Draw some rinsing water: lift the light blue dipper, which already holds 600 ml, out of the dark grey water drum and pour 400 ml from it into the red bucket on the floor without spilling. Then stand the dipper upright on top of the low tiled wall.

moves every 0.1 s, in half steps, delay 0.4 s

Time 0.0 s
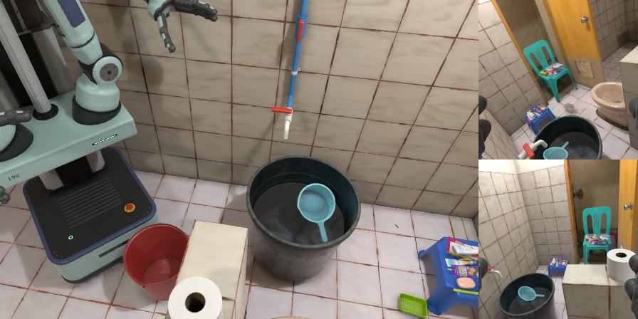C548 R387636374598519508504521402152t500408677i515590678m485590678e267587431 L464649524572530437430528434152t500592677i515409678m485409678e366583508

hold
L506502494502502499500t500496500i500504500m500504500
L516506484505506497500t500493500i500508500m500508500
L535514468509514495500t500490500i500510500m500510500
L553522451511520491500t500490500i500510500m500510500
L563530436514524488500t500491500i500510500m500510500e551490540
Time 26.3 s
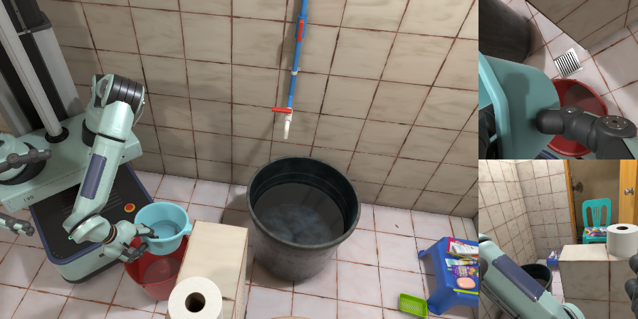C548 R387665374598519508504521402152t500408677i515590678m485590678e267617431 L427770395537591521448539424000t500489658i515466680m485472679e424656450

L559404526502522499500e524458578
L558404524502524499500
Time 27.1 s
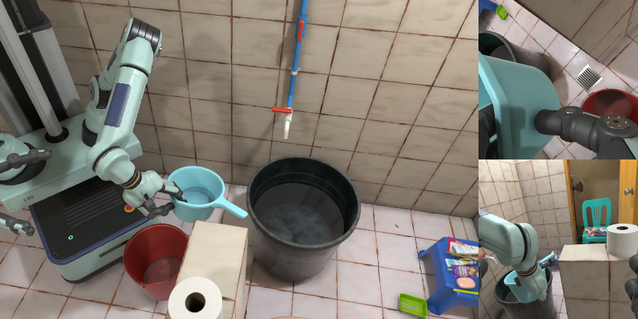C548 R387665374598519508504521402152t500408677i515590678m485590678e267617431 L452729406541591508425539446000t500488658i515466680m485472679e434634483

L559408482502534499500
L552416461501536497500
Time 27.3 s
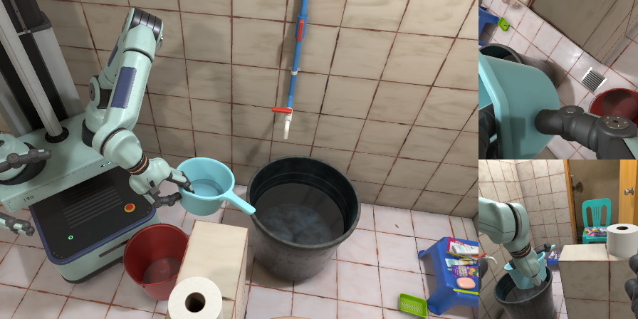C548 R387665374598519508504521402152t500408677i515590678m485590678e267617431 L458719408542591504420539453000t500489658i515466680m485472679e434630490

L544430445501538497500
L532448440498538497500
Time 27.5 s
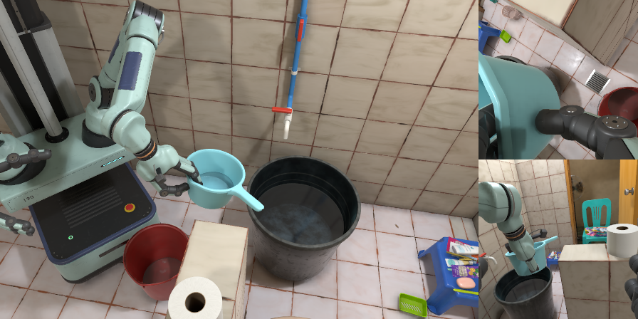C548 R387665374598519508504521402152t500408677i515590678m485590678e267617431 L465708408542591499416538462000t500489658i515466680m485472679e434628496

L520464447497538495500
L508474458496540493500
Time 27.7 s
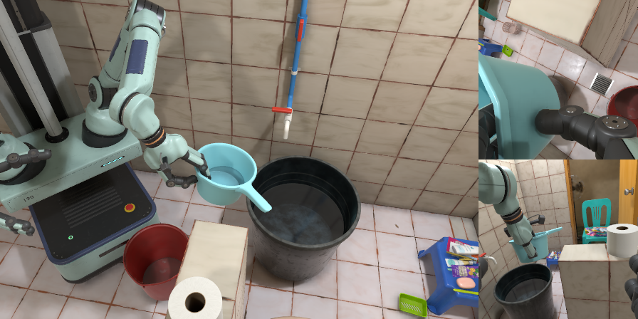C548 R387665374598519508504521402152t500408677i515590678m485590678e267617431 L471699406541591494412538473000t500489658i515466680m485472679e435628499

L502482467496540493500
L499488478496538493500
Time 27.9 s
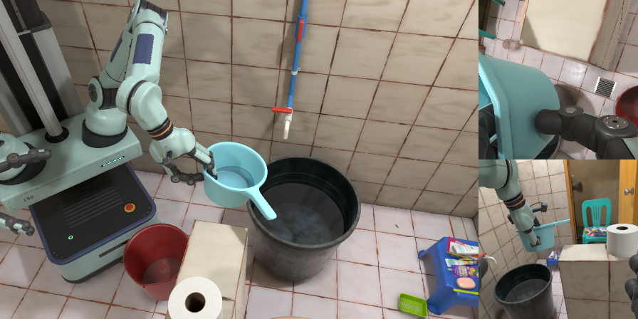C548 R387665374598519508504521402152t500408677i515590678m485590678e267617431 L476691401540591488409538485000t500488658i515466680m485472679e437630497

L497490483496538493500
L496494489496538493500e518506536
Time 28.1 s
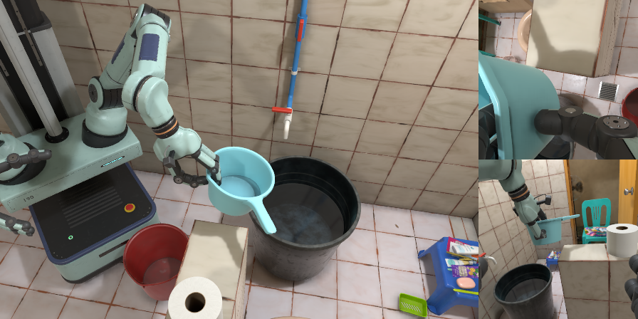C548 R387665374598519508504521402152t500408677i515590678m485590678e267617431 L478687395538591482408538498000t500488658i515466680m485472679e439632495

L493498492494540494500
L495500496494540494500
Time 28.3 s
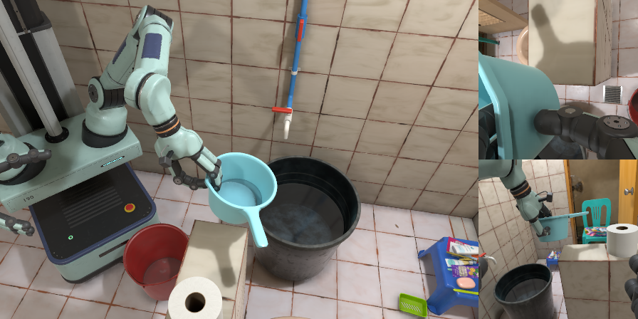C548 R387665374598519508504521402152t500408677i515590678m485590678e267617431 L479685391536590475409540511000t500488658i515466680m485472679e440633495

L494500497496538493500
L495502499496538493500
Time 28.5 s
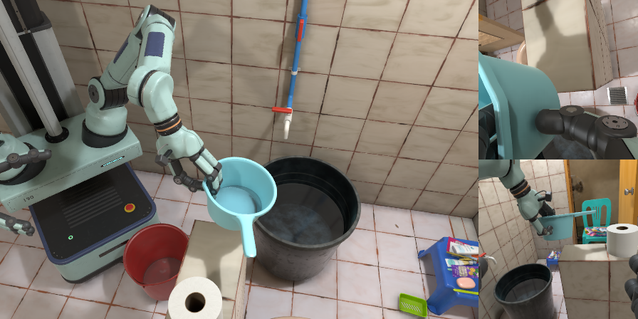C548 R387665374598519508504521402152t500408677i515590678m485590678e267617431 L478684389534589469412542523000t500489658i515466680m485472679e442633497

L496506498496538493500
L498506497496538493500
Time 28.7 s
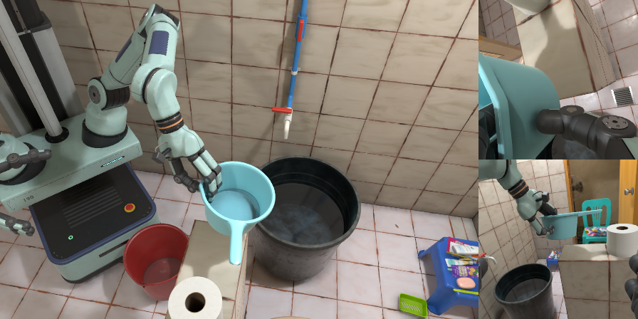C548 R387665374598519508504521402152t500408677i515590678m485590678e267617431 L478684388531588463417544535000t500489658i515466680m485472679e444634501

L499508494499540494500
L500508493499540494500
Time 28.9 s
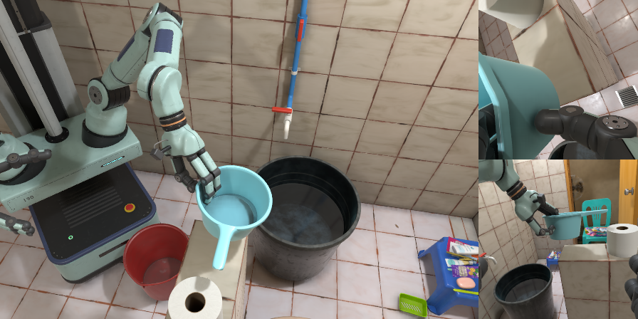C548 R387665374598519508504521402152t500408677i515590678m485590678e267617431 L477684387527587458424546546000t500488658i515466680m485472679e446635504

L505512493497538495500
L504516491496534493500
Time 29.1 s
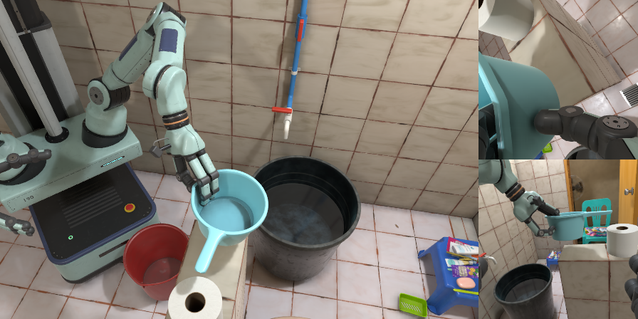C548 R387665374598519508504521402152t500408677i515590678m485590678e267617431 L477685387523585453432548556000t500488658i515466680m485472679e448636507

L506524490496530493500e539542508
L504536491493520495500e541546511
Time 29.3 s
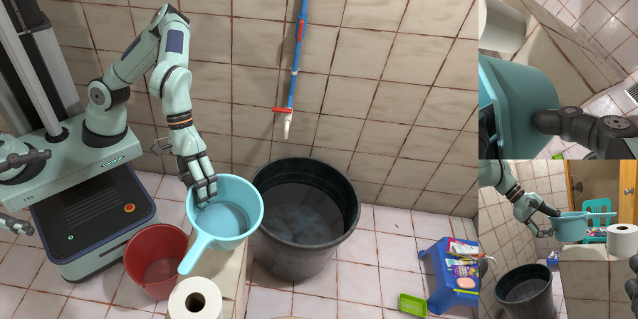C548 R387665374598519508504521402152t500408677i515590678m485590678e267617431 L476686386517585450442550565000t500488658i515466680m485472679e451638508

L504546495493510495500
L501544497493504495500
